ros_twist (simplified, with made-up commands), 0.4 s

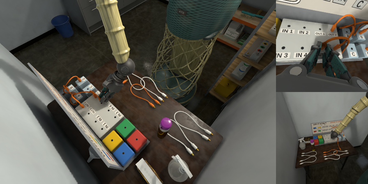R 812 -67 121, 64 -24 -73, -34 -94 1, 15. Base. Camera 951 336 801, -36 -35 -86, -65 76 -4

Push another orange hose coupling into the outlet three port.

twist: {linear: {x: 0.015, y: -0.003, z: -0.015}, angular: {x: 0.02, y: 0.00, z: 0.02}}
gripper: {position: 0.000}
cmd_vel: {linear: {x: 0.000, y: 0.000}, angular: {z: 0.000}}
